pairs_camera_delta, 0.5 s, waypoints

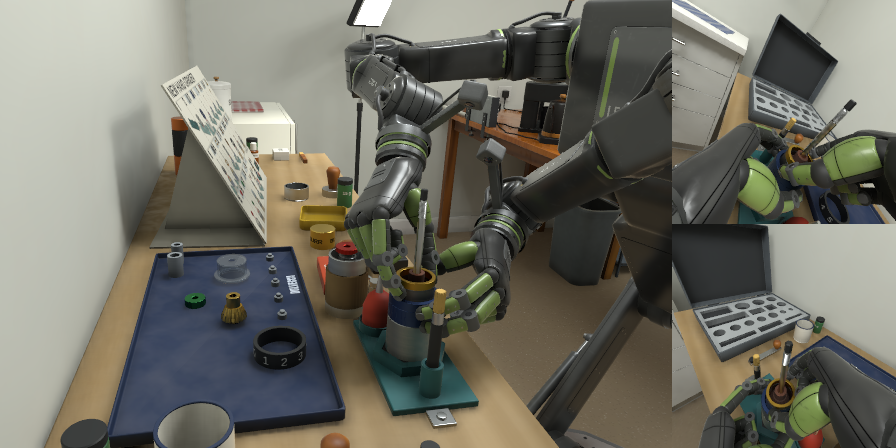R 84 60 560, 31 95 -4, -73 21 -65, 22, tips 15 22 124, 15 74 125, 6 44 68, -10 40 60, -21 40 55. L 88 86 567, -90 42 -13, -29 -35 89, 47, tips 16 -16 124, 25 -79 125, 7 -79 125, -10 -43 56, -22 -42 50. Base. Camera 350, 3 -94 -35

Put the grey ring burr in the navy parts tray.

R: position x=+1 y=-16 z=-6 rotation rx=+0.0 ry=+0.0 rz=-0.1 grip=-15 thumb thumb_x=+1 thumb_y=+9 thumb_z=-2 index index_x=+2 index_y=-11 index_z=-2 middle middle_x=+0 middle_y=+0 middle_z=-4 ring ring_x=+0 ring_y=+0 ring_z=-2 little little_x=+0 little_y=+1 little_z=-3 | L: position x=+0 y=+2 z=+1 rotation rx=+0.1 ry=+0.1 rz=-0.1 grip=-15 thumb thumb_x=+1 thumb_y=-30 thumb_z=-8 index index_x=-2 index_y=+17 index_z=-3 middle middle_x=+0 middle_y=+17 middle_z=-4 ring ring_x=+0 ring_y=+0 ring_z=+0 little little_x=+0 little_y=+0 little_z=+0 | base forward=+0 left=+0 turn_left=+0.0
